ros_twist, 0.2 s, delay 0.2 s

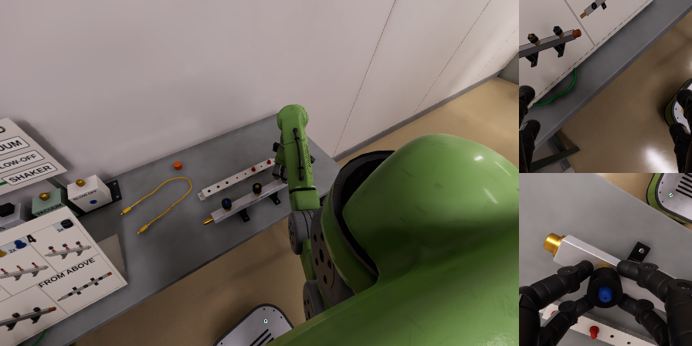R 429 -419 110, 0 0 -100, -40 92 0, 21, tips 19 -18 146, 18 19 147, -18 18 146, -18 -18 146. L 347 431 109, 50 -35 -79, -73 -66 -18, 126, tips 18 74 147, 18 -74 147, -18 -74 147, -18 74 147. Base. Head -37 52. Camera 92 -45 747, 49 -37 -79, -60 -80 0

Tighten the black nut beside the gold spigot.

right_twist: {linear: {x: 0.001, y: 0.002, z: 0.000}, angular: {x: 0.01, y: 0.02, z: 2.09}}
right_gripper: {position: 0.021}
right_thumb: {thumb_x: 0.000, thumb_y: 0.000, thumb_z: 0.000}
right_index: {index_x: 0.000, index_y: 0.000, index_z: 0.000}
right_middle: {middle_x: 0.000, middle_y: 0.000, middle_z: 0.000}
right_ring: {ring_x: 0.000, ring_y: 0.000, ring_z: 0.000}
left_twist: {linear: {x: 0.000, y: 0.000, z: 0.000}, angular: {x: 0.00, y: 0.00, z: 0.00}}
left_gripper: {position: 0.126}
left_thumb: {thumb_x: 0.000, thumb_y: 0.000, thumb_z: 0.000}
left_index: {index_x: 0.000, index_y: 0.000, index_z: 0.000}
left_middle: {middle_x: 0.000, middle_y: 0.000, middle_z: 0.000}
left_ring: {ring_x: 0.000, ring_y: 0.000, ring_z: 0.000}
cmd_vel: {linear: {x: 0.000, y: 0.000}, angular: {z: 0.00}}
head: {pan: 0.00, tilt: 0.00}
